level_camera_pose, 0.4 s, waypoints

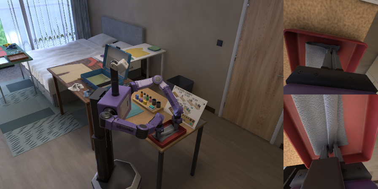R 155 1355 1535, 0 100 0, 65 0 -76, 21. L 337 1348 1654, 0 100 1, 64 0 -77, 6. Base. Camera 2207, 0 51 86, 100 -1 0
R539839634500600500565500424021 L584837663500600501564500423006 B500500500

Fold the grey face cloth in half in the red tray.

L584839663500600500564500423007
